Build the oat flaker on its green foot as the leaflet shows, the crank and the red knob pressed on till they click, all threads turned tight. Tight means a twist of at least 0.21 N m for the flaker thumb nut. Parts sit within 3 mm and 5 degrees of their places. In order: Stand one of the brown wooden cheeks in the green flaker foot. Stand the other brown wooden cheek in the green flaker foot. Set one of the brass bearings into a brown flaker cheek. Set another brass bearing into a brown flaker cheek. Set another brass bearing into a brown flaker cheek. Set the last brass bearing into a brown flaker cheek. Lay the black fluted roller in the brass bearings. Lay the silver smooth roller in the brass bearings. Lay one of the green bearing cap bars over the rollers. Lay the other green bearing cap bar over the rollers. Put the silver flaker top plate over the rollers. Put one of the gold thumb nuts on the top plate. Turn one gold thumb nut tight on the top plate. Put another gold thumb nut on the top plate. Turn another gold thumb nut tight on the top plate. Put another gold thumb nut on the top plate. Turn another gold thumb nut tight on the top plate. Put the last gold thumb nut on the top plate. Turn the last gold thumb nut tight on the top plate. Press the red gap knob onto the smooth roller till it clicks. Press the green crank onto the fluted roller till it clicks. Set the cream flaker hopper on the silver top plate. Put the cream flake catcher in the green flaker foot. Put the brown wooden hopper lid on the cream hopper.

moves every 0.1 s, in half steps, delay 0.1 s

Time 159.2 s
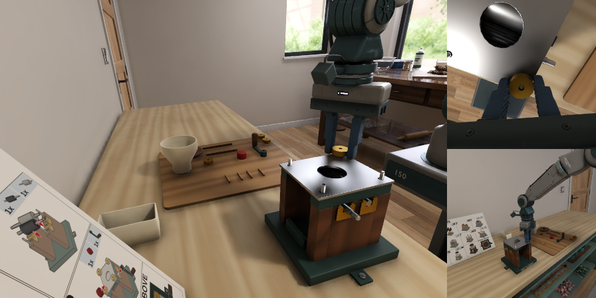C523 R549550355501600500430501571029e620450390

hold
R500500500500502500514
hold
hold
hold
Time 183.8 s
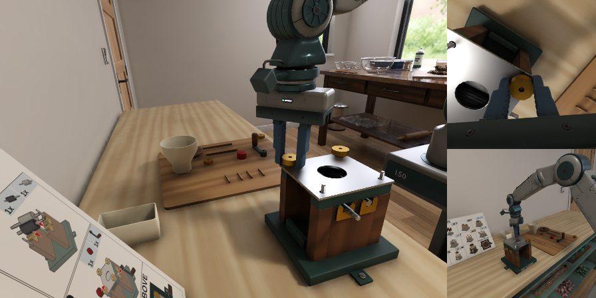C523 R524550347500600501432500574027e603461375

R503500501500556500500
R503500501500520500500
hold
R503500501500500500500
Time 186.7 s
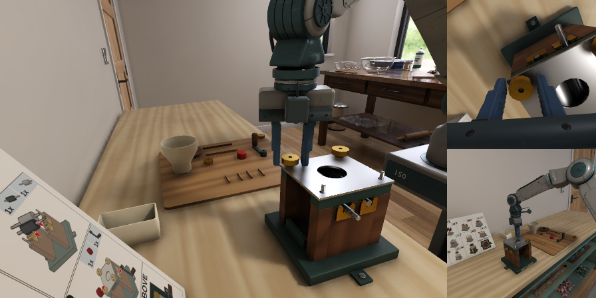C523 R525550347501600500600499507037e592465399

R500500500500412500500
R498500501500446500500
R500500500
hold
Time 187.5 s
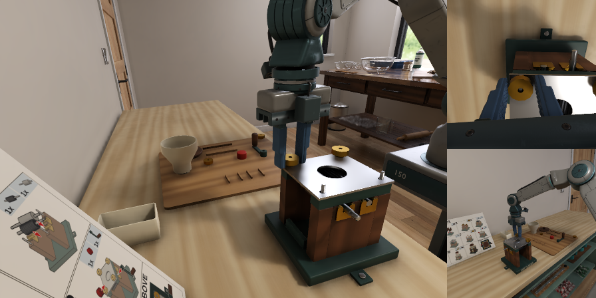C523 R525550347501600500597499524027e592466400

R504500500500606500500e511490479
R503500501500612500500
R503500501500614500500
R503500501500614500500
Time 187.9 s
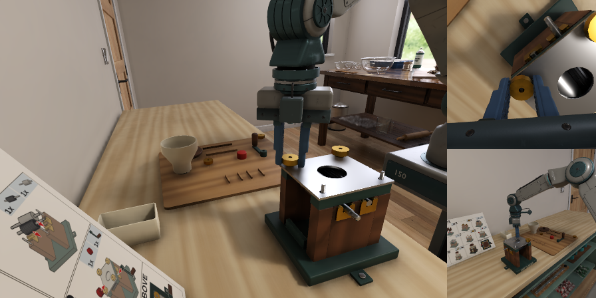C523 R525550347501600500585500448027e594463395

R502500499500612500500
R502500499500612500500
R502500499500612500500
R502500499500612500500
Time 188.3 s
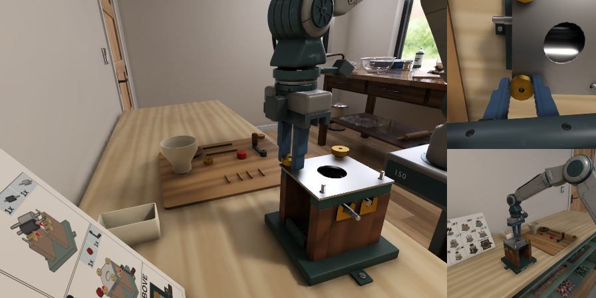C523 R525550347501600501530500405027e596462391

R502500499500612500500
R502500499500614500500
R500500500498614501500e507498484
R500500500498612501500
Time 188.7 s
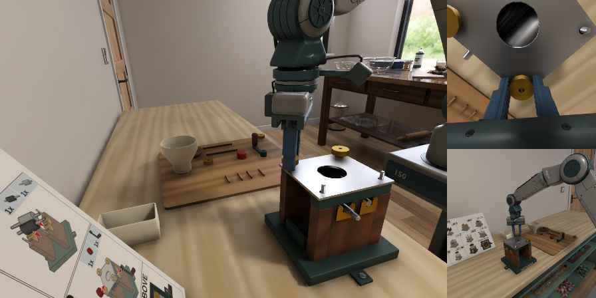C523 R525550347501600501442501418027e599461385

R500500500498612501500
R500500500500612500500
R501500502500612500500
R501500502500612500500
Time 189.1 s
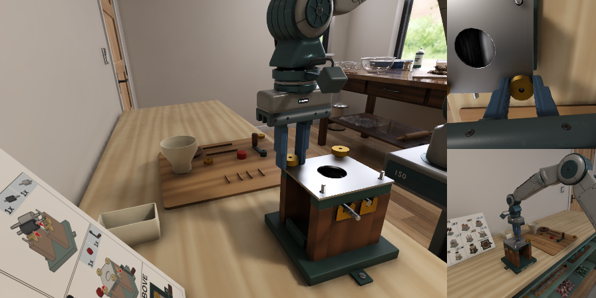C523 R525550347501600501401501486027e601461380

R501500502500612500500
R501500502500612500500
R501500502500612500500
R501500502500604500500
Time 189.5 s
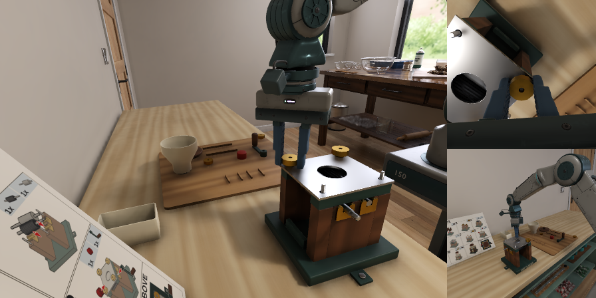C523 R524550347501600500422500562027e603461375

R501500502500588500500
R501500502500552500500
hold
hold
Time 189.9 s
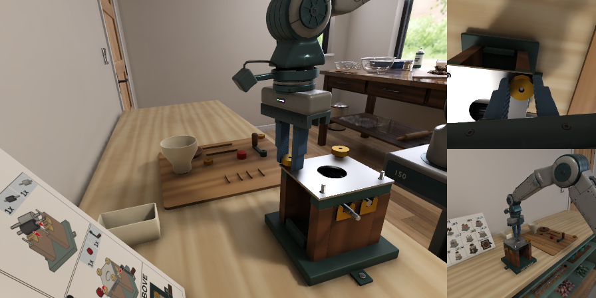C523 R524550347501600500453500588027e603462373

R503500501500500500500
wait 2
R503500501500464500510e497498514
R503500501500428500500
R501498502500402500500
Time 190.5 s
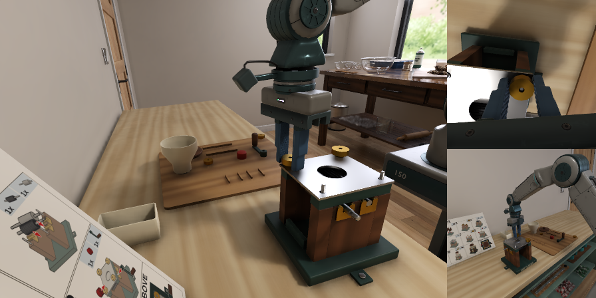C523 R525550347501600501440500580037e603461375

R500500500500392500500
R500500500500388500500
R500500500500388500500
R500498500500388500500
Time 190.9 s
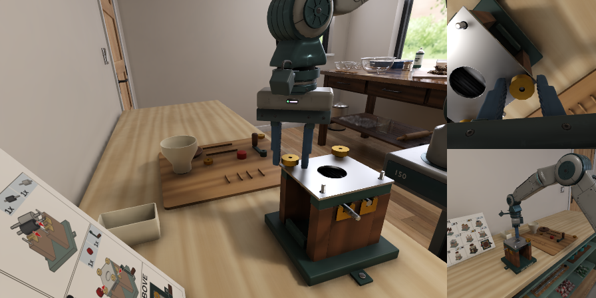C523 R525550347501600501401500515037e601461379

R502500499500388500500
R503500501500388500500e490500527
R501500502500388500500
R499500503500388500500
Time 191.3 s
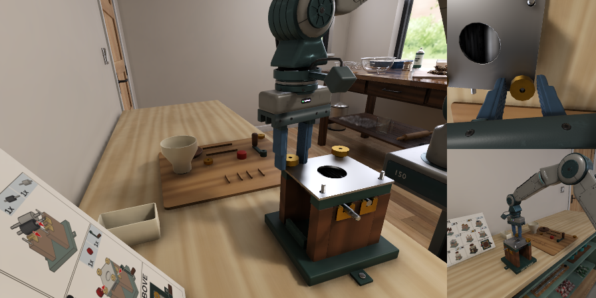C523 R525550347500600501421501438037e600461384

R500500500500388500500
R500500500500388500500
R501500502500388500500
R501500502502388499500
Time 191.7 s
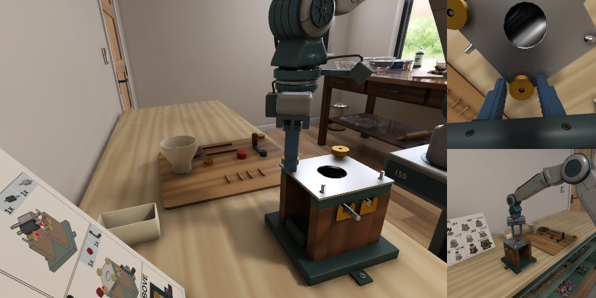C523 R525550347500600500491500400037e598462388

R500500500502388499500e484508528
R500500500500388500500
R498500501499388498500
R500500500500388500500
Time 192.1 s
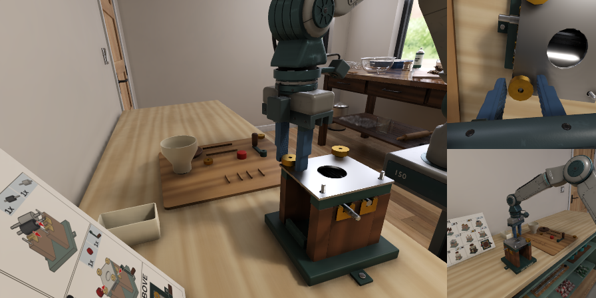C523 R525550347501600500566500425037e595463394

R498502501500388500500
R499500503500388500500
R498500501500390500500
R499500498500398500500
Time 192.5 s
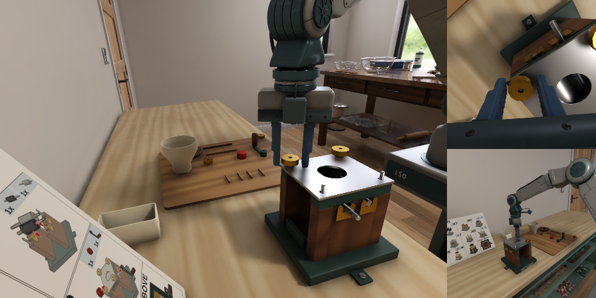C523 R525550347501600500600499497037e592465399

R500500500500412500500
R500500500500448500500e490508518
R500500500500480500500
R500500500
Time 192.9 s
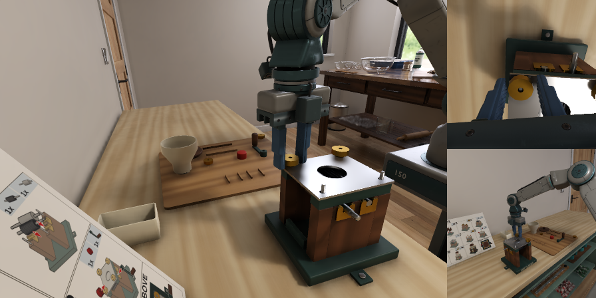C523 R525550347501600500589499546037e590467402

hold
R502500499500508500463
R500500500500534500500
R502498499500566500500
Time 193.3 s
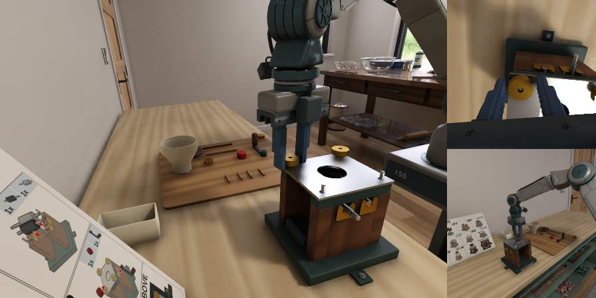C523 R525550347501600500590499543027e590466401

R504498500500590500500
R504498500500602500500
R504498500500608500500
R503498501500610500500
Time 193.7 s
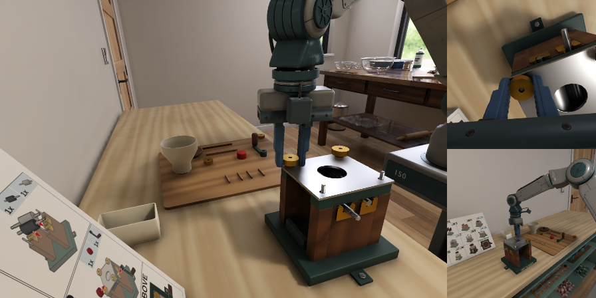C523 R525550347501600500598499479027e594464396

R503498501500608500500
R502498499500608500500
R502498499500610500500e510496482
R502498499500610500500
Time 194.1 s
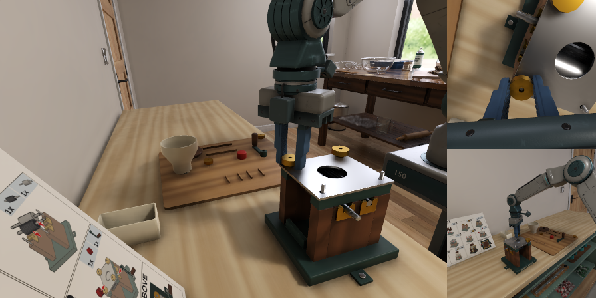C523 R525550347501600500563500422027e596462392

R502498499500608500500
R502498499500606500500
R502498499500608500500
R502498499500606500500
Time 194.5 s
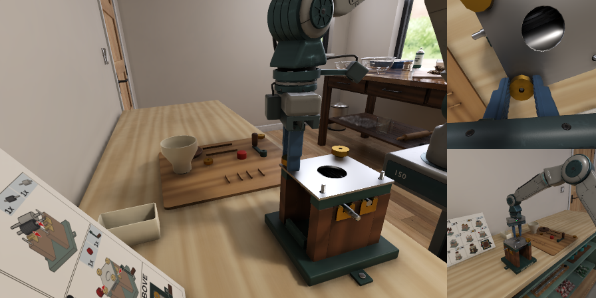C523 R525550347501600501480501402027e598462386

R502498499498598501500
R502498499498584501500
R502498499500550500500
R503498501500518500500
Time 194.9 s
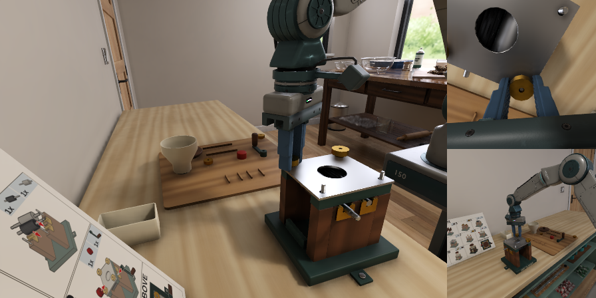C523 R525550347501600501424501435027e600461383

hold
hold
R503498501500528500500
R500498500500560500500
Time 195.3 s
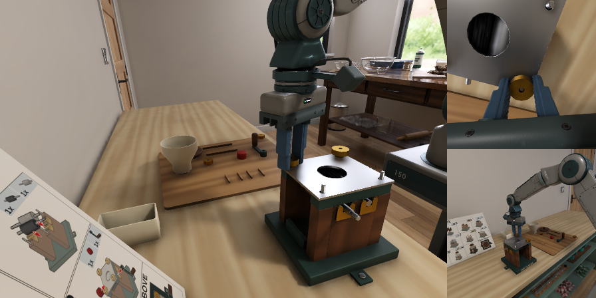C523 R525550347501600501421501439027e600461382

R500498500500580500500
R501498502500588500500
R501498502500592500500
R501498502500590500500
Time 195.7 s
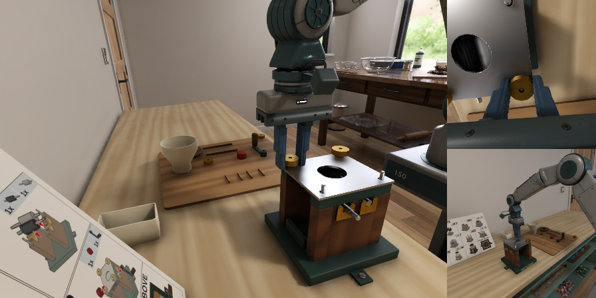C523 R525550347501600501401501485027e601461380

R503498501500584500500e505498490
R503498501500572500500
R503498501500546500500
hold
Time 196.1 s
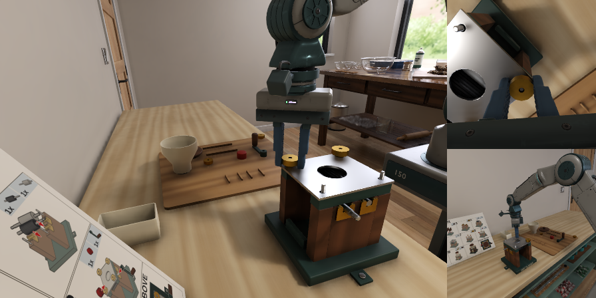C523 R524550347501600500411500546027e602461377

hold
hold
R503498501500528500500
R503498501500554500500
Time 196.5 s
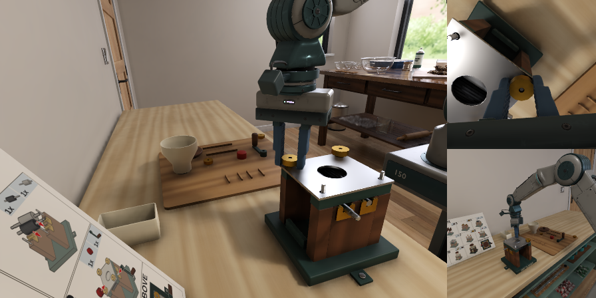C523 R524550347500600500413500550027e602461376

R503498501500566500500
R503498501500562500500
R502498499500540500500
hold
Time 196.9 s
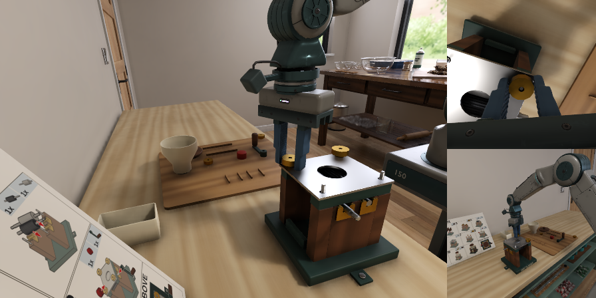C523 R525550347500600501441500581029e603461374

hold
hold
R500498500500502500516
hold
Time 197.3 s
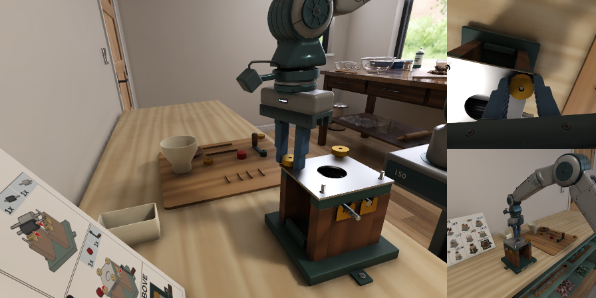C523 R525550347500600501443500582031e603461374

hold
hold
R501490502
R501470502
R501450502500498500500
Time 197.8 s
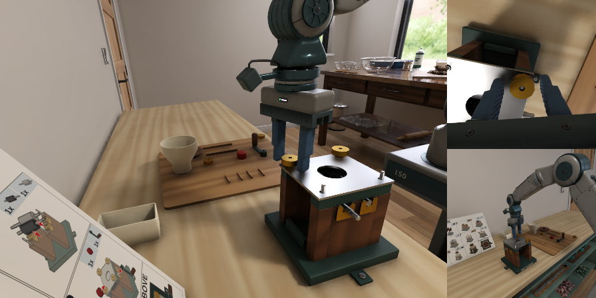C523 R525548347500600501444500583045e604461374

R500438504500496500500
R501450532500482500500
R502478581500456500500
R505506616502436499500
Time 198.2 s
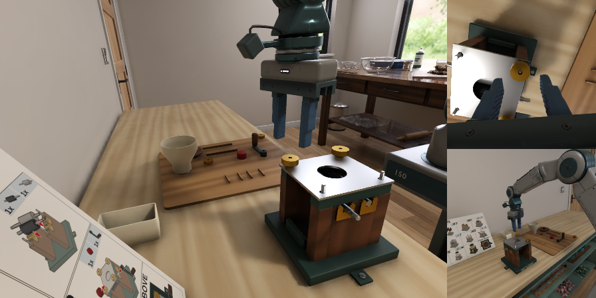C523 R525538351500600500436500577045e607457379

R504522626502430499500
R506530625500428500500
R506532625500428500500
R505532628500428500500
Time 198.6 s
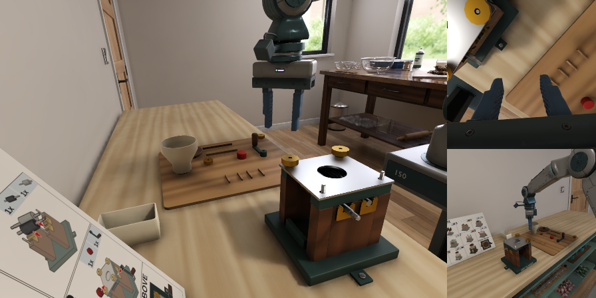C523 R526542378500600500407500536045e609455390

R504530626502428499500
R504530626502428499500e492502556
R506530625500428500500e490506557
R506530625500428500500
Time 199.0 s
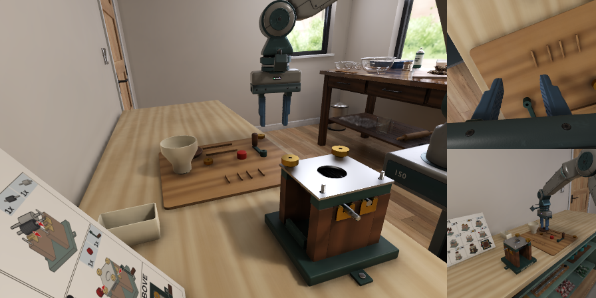C523 R526549404500600500401501485045e607455401

R506532625500428500500
R506532625500428500500
R505530628500428500500
R504530626503428501500
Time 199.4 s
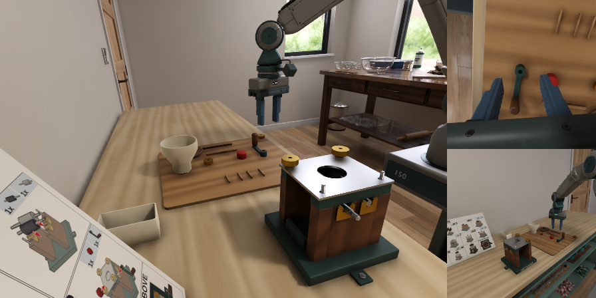C523 R527556431501600499422500438045e604458413

R504530626503428501500
R506530622500428500500
R506528618500432500500
R503524598500444500500
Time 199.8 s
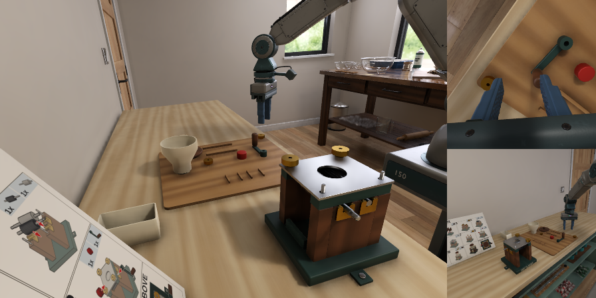C523 R528562457501600499463500407045e600465428

R503518571502458499500
R501510541503474501500
R500504516501490502500
hold
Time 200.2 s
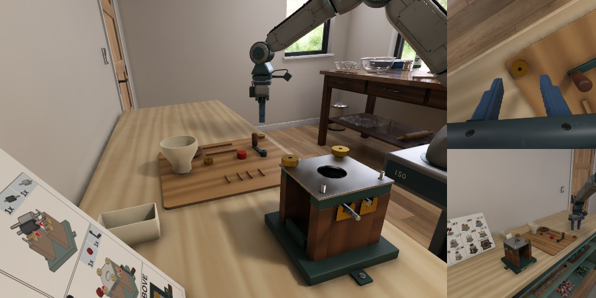C523 R528565470501600500488500401045e599468434

hold
hold
R497522499e495508510
R495548499
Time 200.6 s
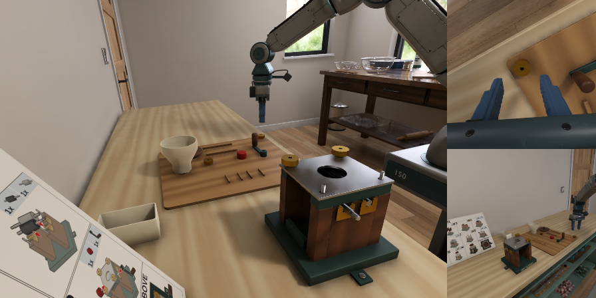C523 R528567470500600500489500401045e599469435

R496568500
R497568499
R499554498
R500538500
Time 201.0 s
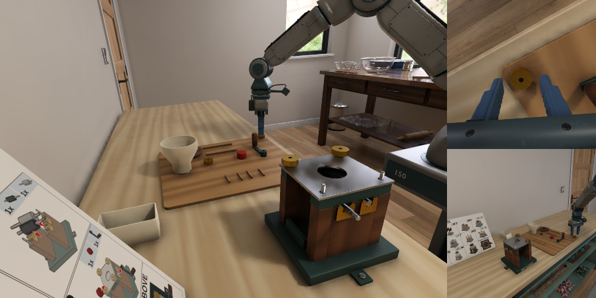C523 R527580470501600500489500401045e595474438

R500520500
hold
hold
hold
R500500500500498500473
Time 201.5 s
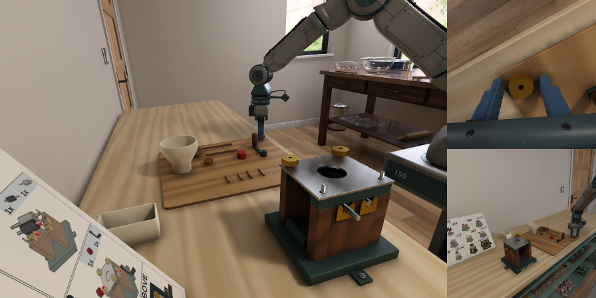C523 R527583470500600500489500401045e594475438

hold
R500500500500500500500
hold
R502488499500498500500
R503466493500494500500
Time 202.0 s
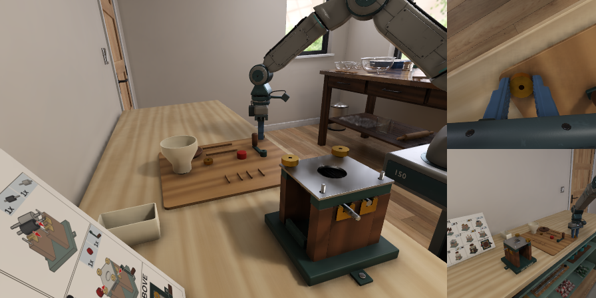C523 R527583470501600500489500401027e594474438

R510452473500478500500
R520454444500454500500
R529460420500434500500
R531464409500426500500
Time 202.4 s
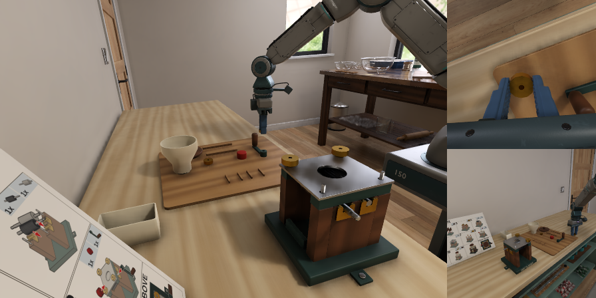C523 R530574463500600500513500401027e601466433

R533466408499422498500
R533468408499422498500
R533468408500422500500
R532466406500422500500
